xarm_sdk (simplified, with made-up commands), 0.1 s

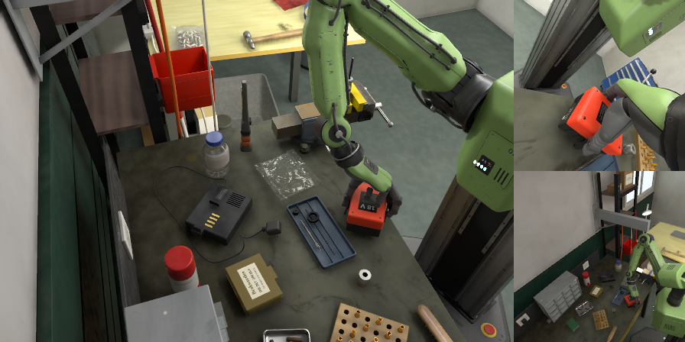R 279 -151 835, 16 19 -97, -62 78 5, 89, tips 15 -7 124, 25 101 126, 6 94 126, -10 42 56. Camera 852 206 1678, -38 -54 -75, -81 58 0
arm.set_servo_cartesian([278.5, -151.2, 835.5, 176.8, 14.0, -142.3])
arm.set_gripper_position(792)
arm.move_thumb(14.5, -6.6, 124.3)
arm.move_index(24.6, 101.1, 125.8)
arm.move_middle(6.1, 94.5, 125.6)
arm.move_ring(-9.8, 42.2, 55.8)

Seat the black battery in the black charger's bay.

arm.set_servo_cartesian([278.0, -151.4, 846.0, 176.6, 13.2, -142.0])
arm.set_gripper_position(663)
arm.move_thumb(15.7, 27.5, 125.9)
arm.move_index(22.4, 88.3, 128.3)
arm.move_middle(6.3, 80.5, 124.3)
arm.move_ring(-9.8, 42.2, 55.7)
